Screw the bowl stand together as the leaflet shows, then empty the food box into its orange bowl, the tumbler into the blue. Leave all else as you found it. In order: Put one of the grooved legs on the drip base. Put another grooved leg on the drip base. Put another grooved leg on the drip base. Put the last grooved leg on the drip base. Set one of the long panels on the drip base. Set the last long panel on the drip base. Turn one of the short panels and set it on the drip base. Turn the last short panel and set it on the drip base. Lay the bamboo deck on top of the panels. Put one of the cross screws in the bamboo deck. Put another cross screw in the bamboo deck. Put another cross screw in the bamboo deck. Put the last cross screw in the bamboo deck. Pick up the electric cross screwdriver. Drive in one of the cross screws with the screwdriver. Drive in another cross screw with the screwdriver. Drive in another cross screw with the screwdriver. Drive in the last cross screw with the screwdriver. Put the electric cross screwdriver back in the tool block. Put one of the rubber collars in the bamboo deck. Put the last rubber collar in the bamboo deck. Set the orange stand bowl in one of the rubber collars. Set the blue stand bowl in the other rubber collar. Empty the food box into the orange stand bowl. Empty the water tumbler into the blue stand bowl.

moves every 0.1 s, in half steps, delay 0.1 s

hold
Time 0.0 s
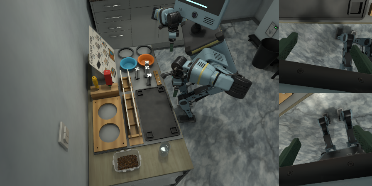C554 R556706510506600498510501599110e534684580 L553722424500600501504499600110e618666382

R500500500
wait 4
R497500503
R481500513501498502500e502492518
R463500526501496504500e507476544
R441500542502496506500e515462565
R428502560502494506500e522458579
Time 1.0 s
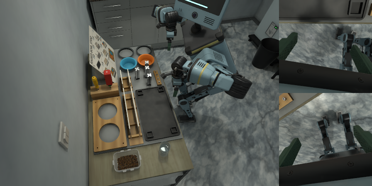C554 R550706514503600499508501600110e535681584 L552722424500600501504499600110e618666382

R435504578501494504500e530460597
R451506596501496504500e540462607
R472510607e538490606
R488512610e534516602
R492514609e537526597
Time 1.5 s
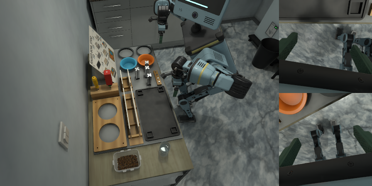C554 R537708541500600500505500600110e545675615 L553722424500600501504499600110e618666382

R495512610
R495512610e555520589
R495512610e567512587
R494512608502500499500e566520578
R494512608e563532571
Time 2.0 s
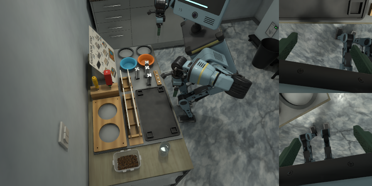C554 R535712570499600500504501600110e561681640 L553722424500600501504499600110e618666382

R495512610e566536566
R494512608e568534559
R494512604e564532547
R496510595e558526537
R497508575
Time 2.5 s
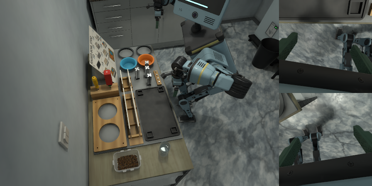C554 R534715597499600500504500600110e575689653 L553723424500600501504499600110e618666382

R497506550502500499500
R498504524
R498500507
hold
hold
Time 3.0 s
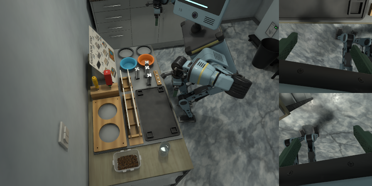C554 R533716606500600500504500600110e583692657 L553722424500600501504499600110e618666382

hold
R500492500e493504498 L500492500e499496498
R500478500e488504496 L500478500e501486496
R500464500e490488495 L500464500e501476496
R502452499e496468495 L500454500e501470496
R502452499e501460497 L503454501500500500500e501468497
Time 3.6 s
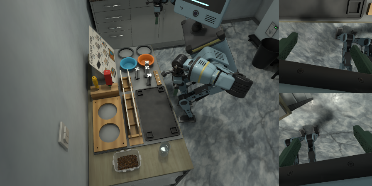C554 R533711606500600500504500600110e581691657 L553718424500600501504499600110e618663382

R500460500e504462499 L501460502e501468497
R500468500500500500500e504468499 L500466500e499470496
R500466500e504466499 L498464501e499468496
R500460500e504462499 L500462500e499466498
R500462500e504464499 L500464500e501466497
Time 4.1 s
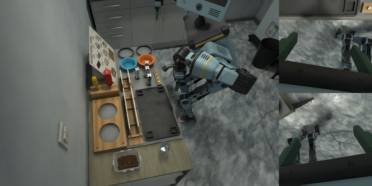C554 R534700606499600500504500600110e581681656 L553707424499600501504499600110e617654381

R500464500e504464499 L500464500e501466497
R500466500e504466499 L500466500e501466497
R498464501e504464499 L500464500e499466498
R498464501e504466499 L500466500e499466496
R500468500e502468499 L498468501e497466497
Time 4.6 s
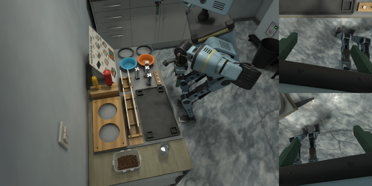C554 R533689606499600500504500600110e582671655 L553697424499600501504499600110e617645381

R500478500e504472501 L498476501e496468495
R498494501e503484501 Le494484496
L500500500
hold
hold
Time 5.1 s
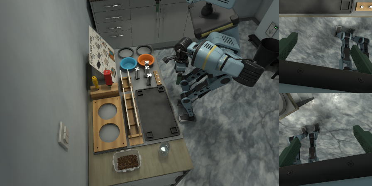C554 R533685606500600500504500600110e583665655 L553692425500600501504499600110e616639380

hold
hold
B501503502
B502509506
B504516510
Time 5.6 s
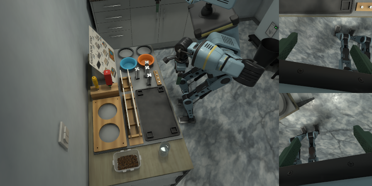C554 R533685605499600500504500600110e582665655 L553692424499600501504499600110e616639380

R500498494 L498502494 B506523514
B507528518
B508532520
B508534521
B508534522
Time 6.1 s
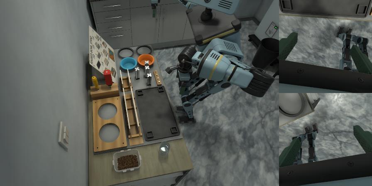C554 R524685584499600500498500600110e571665639 L555692405499600501498499600110e621639367

B508533521
B507530519
B506526517
B505521514
B504515510
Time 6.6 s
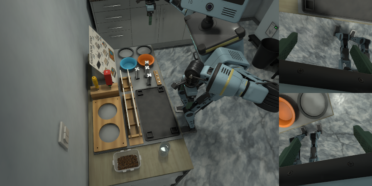C554 R515685560500600500490500600110e558665617 L559692383499600501490499600110e628639349

B502508505
hold
L501498504
hold
hold
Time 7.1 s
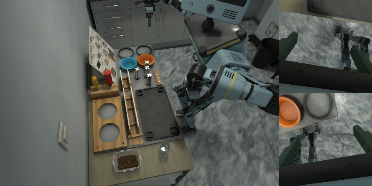C554 R514685556499600500489500599110e555665611 L560692379499600501489499599110e630639345

hold
hold
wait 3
L499500498
L501502496503498501500
L501502496505496502500
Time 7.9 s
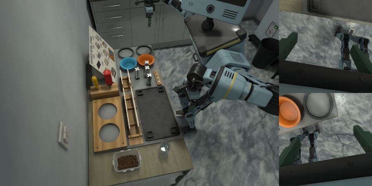C554 R513685555499600500489500599110e555665612 L560692379499600501489499599110e630640345

L502502493505494502500
L501502491505494502500
L499504492507494502500e507524491
L499506492507494502500e507530489
L499508492508492504500e509534488
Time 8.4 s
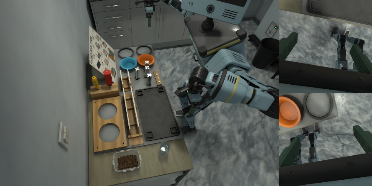C554 R513685556499600500489500599110e555665612 L560693377497600506484494599110e632644343

L497508492510492503500e509534488
L496510495511494502500e505534490
L494512496511494502500e502538489
L493512498511494502500e500542487
L491512499511496502500e493544487
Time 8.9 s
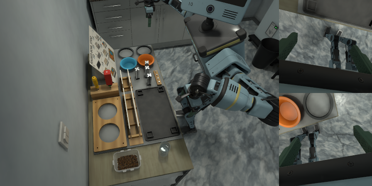C554 R513685555499600500489500599110e555665612 L559695375494598516478483596110e634656339

L488514502513496502500e490544489
L483512506513498502500e485544488
L482512510511500500500e477542489
L481512513509502501500e471538491
L478512514508502499500e467536491
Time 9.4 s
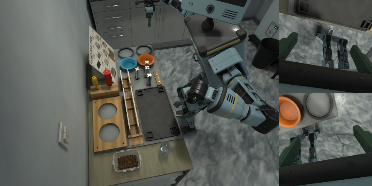C554 R513685555499600500489500599110e555665612 L555699377492596527477472593110e629667337

L474508516508504499500e462532490
L473506520506504500500e457524494
L474504522504506499500
L474502522501506497500
L471500521499508498500
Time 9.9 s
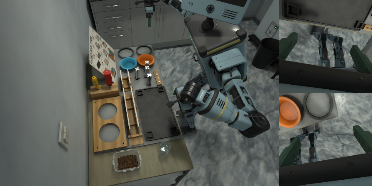C554 R513685555499600500489500599110e555665611 L549700382494595532480467592110e620673335

L473498520497508499500
L473496520495506498500
L475494519491506499500
L476490517491506499500e455484505
L479490514489506498500
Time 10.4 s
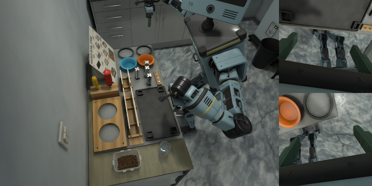C554 R513685555499600500489500599110e555665611 L541699388498596528486472595110e603677337

L481486511489504498500e468458505
L482488510489504498500
L483484506487504500500
L484486503487502500500
L485486501487500500500
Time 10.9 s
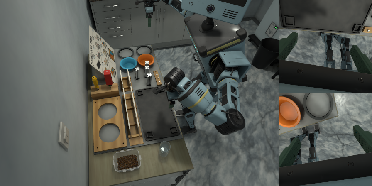C554 R513685555499600500489500599110e555665612 L536695390500599517490483598110e593671339

L489486500487500500500
Re498500501 L491486499487500500500e514408510
L493488498489500500500e520400510
L494488494489498500500e518420508
L495488491489496500500e508446510
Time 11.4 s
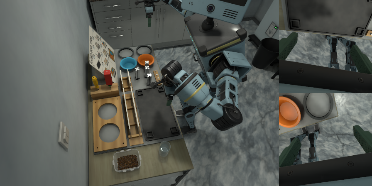C554 R513685555499600500489500599110e555665611 L534692391500600507491493599110e591662340

L496486495492498501500e500472506
L497496497494500500500e497490503
Le499492503
hold
L500498500
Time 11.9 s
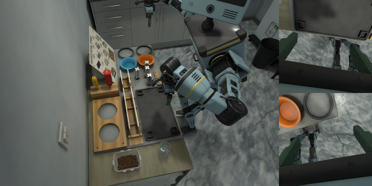C554 R513685555500600500489500599110e554666611 L533690389500600500489500599110e592654342

hold
hold
hold
R501516496e508494504 L496504518
R499532490e512496509 L489508540
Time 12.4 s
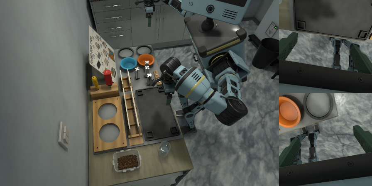C554 R513685555499600500489500599110e554666611 L532690390500600500489500599110e592654342

R498548488498498501500e510508509 L480518569
R497556486e505516507 L474528588500502500460
R500548487497500499500 L471532597498502501460
R499534490 L470534600498502501460
R501518496498500501500 L470534602500502500465e423482557
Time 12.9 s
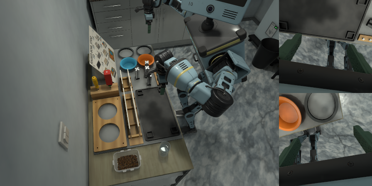C554 R513697552500600499489501599110e556667613 L527697411500600499490501599087e578649350

L470534602e425486563
L469534602501502502500e427490569
L469536602e431492574
L470534600501502502500
L470536600
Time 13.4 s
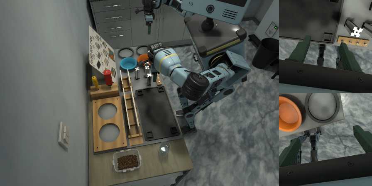C554 R513699552499600498489502599110e556668613 L519706438500600499492501600059e558646368

L473544590500502500500
L477550578
L485550548501502502500e471518544
L492542520
L497524503
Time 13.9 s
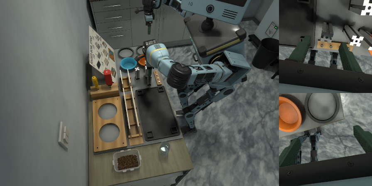C554 R513699552499600498489502599110e556668613 L514718458500600499493501600059e544650387

hold
hold
hold
L503520501500498500500
L505540502502494499500
L504554501
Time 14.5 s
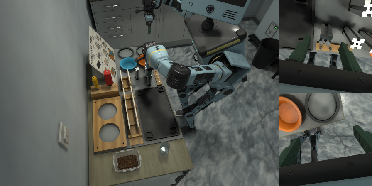C554 R513699552499600498489502599110e556668613 L514722458500600499493501600059e543652387

L502556499
L502554499
L502544499e494516506
L500526500
R500500500
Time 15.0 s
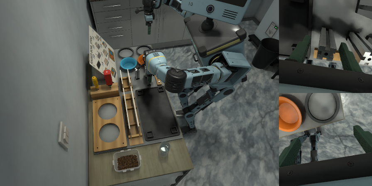C554 R513699552499600498489502599110e556668613 L515735458500600500491500600059e541659388

hold
L501498502500500500460
L501500502500500500460
L500500500500500500460
L500500500500500500462
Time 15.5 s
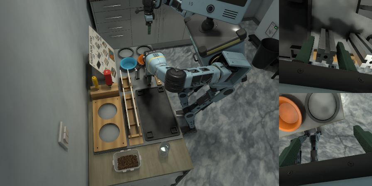C554 R513699552499600498489502599110e556668613 L515736459500600500491500600038e541659388

hold
hold
L500496500
L501478497
L500456489
L500442464500498500500
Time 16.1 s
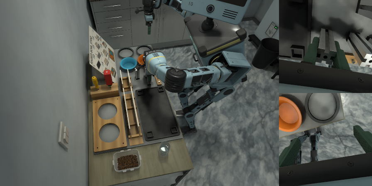C554 R513699552499600498489502599110e556668613 L515735458500600500491500600028e541658388

L499442437
L498460411500498500500e544484431
L499482396499498498500e550492425
L499494390499496498500e555500423
L500494392
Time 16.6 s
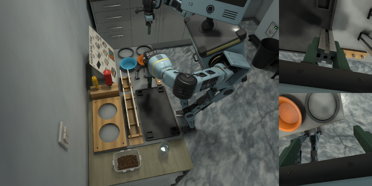C554 R513699552499600498489502599110e556668613 L514723440500600500489500599028e551654373

L501496389498498501500
L500494392498498501500
L500496392500496500500
L499496390e561512451
L499496390e559508458
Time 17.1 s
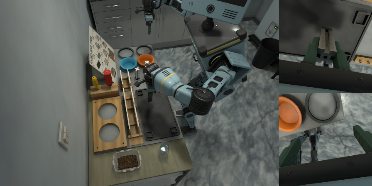C554 R513699552499600498489502599110e556668613 L513722411500600500486500599028e567657354

L500494392497498499500e555510463
L500494394497496499500e549512470
L500494392e548516472
L499494390500496500500e544516476
L498498393e538510482
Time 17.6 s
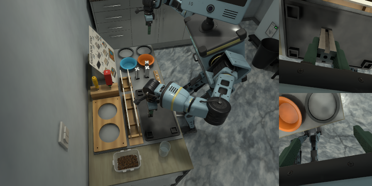C554 R513699552499600498489502599110e556668613 L513721381500600500484500599028e581661345

L499514403
L500532417498498501500
L499536449
L501538478
L499524496
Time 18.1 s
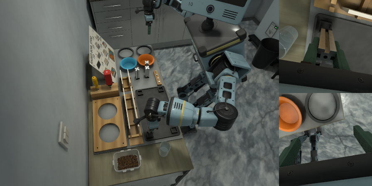C554 R513699551499600498489502599110e556668613 L512727358500600500482500598028e588666341

hold
L501500502
hold
hold
L499504503
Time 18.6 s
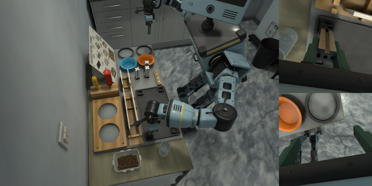C554 R513699552499600498489502599110e556668613 L512729357500600499482500598028e588666341

L498508505
L497510503
L498508501
L500508500
L501510502
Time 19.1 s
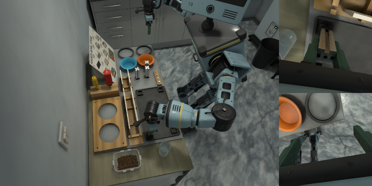C554 R513699552499600498489502599110e556668613 L511731358500600500482500598028e587667341

L500510500
L500510500502500499500
L500508500
L500508500
L501510502
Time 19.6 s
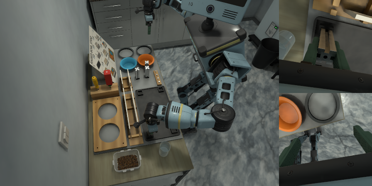C554 R513699552499600498489502599110e556668613 L511733358500600500482500598028e587668341

L501510502
hold
hold
L500502500500500500520
hold
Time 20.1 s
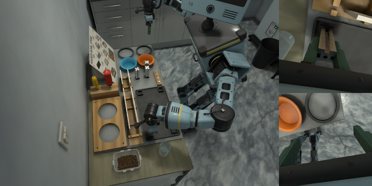C554 R513699552499600498489502599110e556668613 L511735358500600500482500598028e587668341

hold
hold
L500498500
L502480499
L501456502e507482502
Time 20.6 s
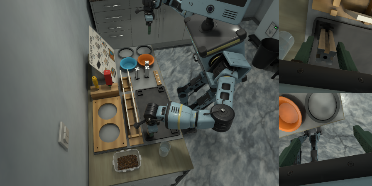C554 R513699552499600498489502599110e556668613 L512734358500600500482500598048e587668341

L500428506e505470502
L499412515
L498426549
L498456584
L497480605
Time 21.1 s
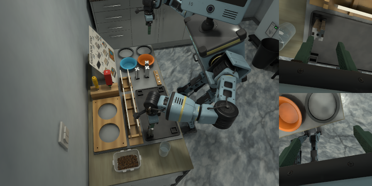C554 R513699551499600498489502599110e556668613 L512716368499600500482500598048e586661343

L497492610500500500490e459478523
L497498611502502499500
L497496610
L497498610
L497498610e443476544
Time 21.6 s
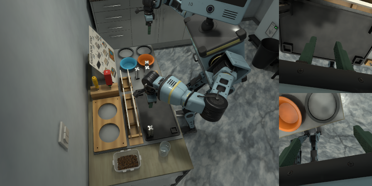C554 R513699552499600498489502599110e556668613 L512715395500600500483500598038e576657348

L497498611500502500500
L497496611
L499498611
L498496609e444478564
L497496610
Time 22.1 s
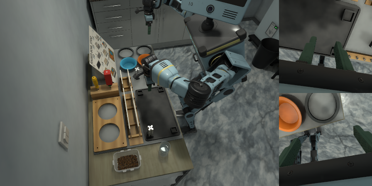C554 R513699552499600498489502599110e556668613 L512714425500600499484501599038e561652362

L497496610
L498500609500502500500
L497496610e454490584
L497498611e459488589
L497498611e465492591
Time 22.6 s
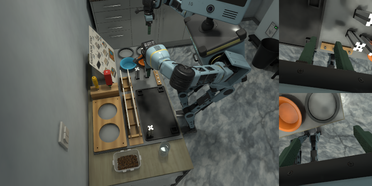C554 R513699552499600498489502599110e556668613 L512714458500600499484501599038e545647388

L498508603502502499500e469500587
L498518590
L498530560
L499536528501500502500
L500526506
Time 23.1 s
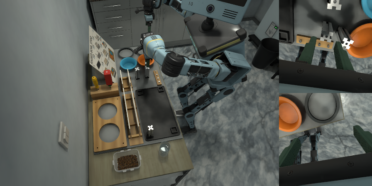C554 R513699552499600498489502599110e556668613 L512719477501600500485501599038e538650405

L500510500
hold
hold
L499520498
L499540498
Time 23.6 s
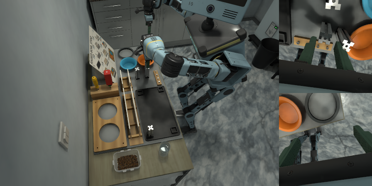C554 R513699552499600498489502599110e556668613 L512722477500600500485500599038e538652405

L499552498
L500554500
L502552499e493522509
L500542500
L500524500
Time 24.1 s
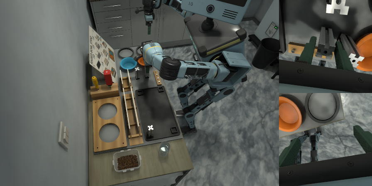C554 R513699552499600498489502599110e556668613 L512736477501600500485500599038e536658406

L500508500
hold
L500500500500498500462
hold
L500500500500500500500
hold
